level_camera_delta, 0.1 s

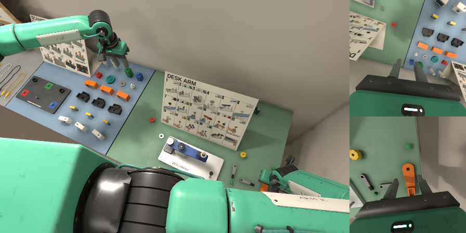R 302 922 91, 0 100 0, 90 0 -44, 54. L -309 647 572, 0 100 0, -95 0 30, 37. Base. Camera 968, -10 90 42, 99 11 0

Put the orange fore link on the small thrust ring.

R505502498500504499500 L500500500 B500500500
